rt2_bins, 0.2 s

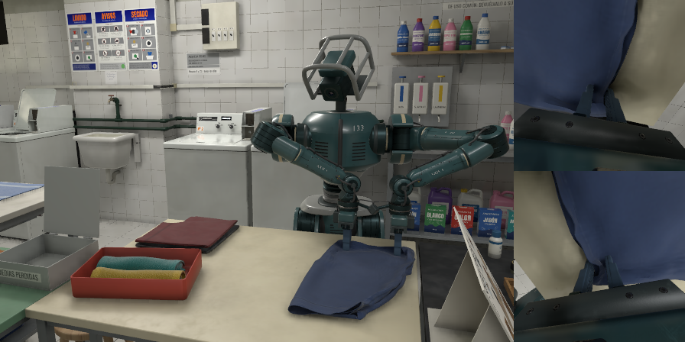R 315 27 837, 5 -1 -100, 99 -15 5, 22. L 331 184 836, 5 -1 -100, -99 13 -5, 22. Base. Camera 1724 -12 1397, -96 -17 -22, -17 98 -2

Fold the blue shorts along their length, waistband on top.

0 130 128 128 128 128 128 218 129 128 128 128 128 128 217 128 128 128
